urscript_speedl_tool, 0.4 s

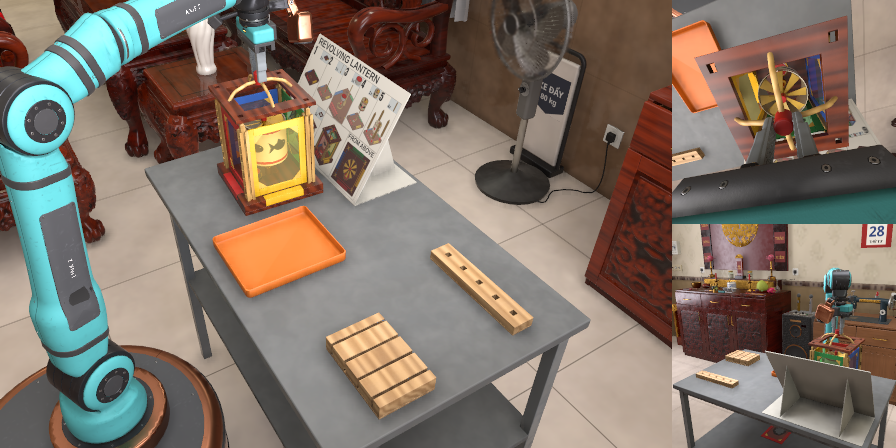R -182 614 1306, 0 100 0, -46 0 89, 23. Base. Camera 918, -1 63 78, 100 1 0

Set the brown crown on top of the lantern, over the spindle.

speedl(in_tool([0.000, -0.003, 0.002, 0.00, 0.00, 0.00]), a=5)
rq_move(231)
set_base([0.000, 0.000, 0.000])
